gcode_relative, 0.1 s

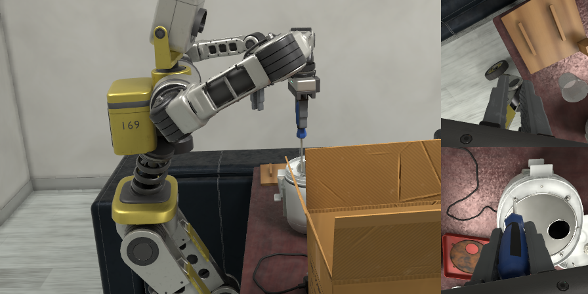R 364 -64 324, -2 0 -100, -6 100 0, 24. L 290 391 243, -1 0 -100, 69 -73 0, 15. Base. Camera 128 -1618 817, 1 94 -33, 100 -4 -7

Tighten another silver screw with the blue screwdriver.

T1 G91 G1 X0.2 Y-1.4 Z0.2 A0.6 B0.0 C12.1 S0.0
